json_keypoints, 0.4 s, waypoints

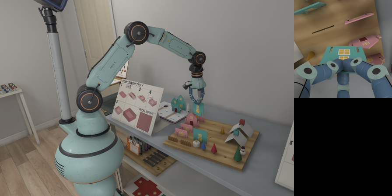R 507 -243 202, 0 -2 -100, 62 79 -2, 0, tips 0 -7 146, 6 3 146, -9 5 147. Base. Camera -400 -899 701, 59 72 -38, 74 -66 -10
{"arm": {"points": [507.7, -241.1, 322.3, 501.0, -250.9, 202.5, 513.4, -235.2, 202.2], "thumb": [0.0, -6.5, 145.9], "index": [5.7, 2.9, 145.9], "middle": [-8.6, 5.5, 146.9]}, "base": [0.0, 0.0, 0.000]}

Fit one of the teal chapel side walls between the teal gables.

{"arm": {"points": [550.4, -148.4, 332.4, 537.1, -156.2, 212.7, 560.5, -144.9, 212.2], "thumb": [0.0, 7.4, 138.2], "index": [-11.6, -6.2, 133.1], "middle": [11.9, -6.6, 133.3]}, "base": [-0.1, 0.1, 0.000]}
